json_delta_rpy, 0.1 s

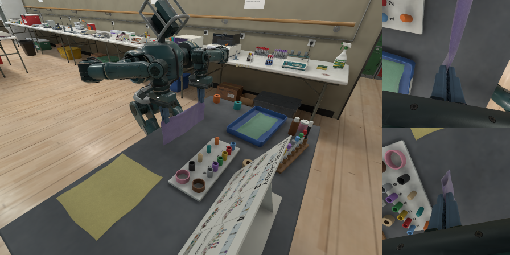R 463 -369 924, 9 1 -100, -99 -7 -9, 2. L 446 -117 924, 9 0 -100, -99 -6 -9, 2. Base. Camera 1000 -808 1333, -56 62 -55, 74 67 1

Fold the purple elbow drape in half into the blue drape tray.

{"right": {"position": {"x": 9.4, "y": 14.2, "z": 0.9}, "rotation": {"roll": 0.3, "pitch": -1.2, "yaw": -0.3}, "grip": 0.03}, "left": {"position": {"x": 10.2, "y": 14.2, "z": 1.2}, "rotation": {"roll": 0.0, "pitch": -1.2, "yaw": 0.1}}}
